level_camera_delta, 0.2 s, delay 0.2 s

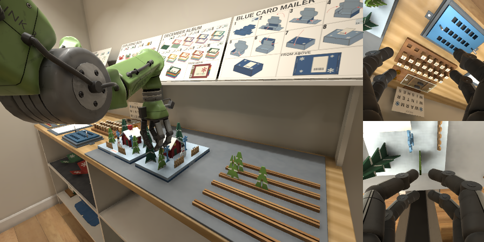R -92 225 520, 2 100 -2, 77 -3 -64, 13, tips 18 -14 146, 18 15 146, -18 14 147, -18 -14 147. L -482 113 860, 0 98 21, -99 -2 11, 85, tips 18 50 147, 18 -51 146, -18 -51 146, -18 51 146. Base. Camera 348, -1 27 96, 100 5 0

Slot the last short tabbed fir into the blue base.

R536489491507532511501i500500500m500500500r500500500 L500500500500500500499t500499500i500500500m500500500r500500500
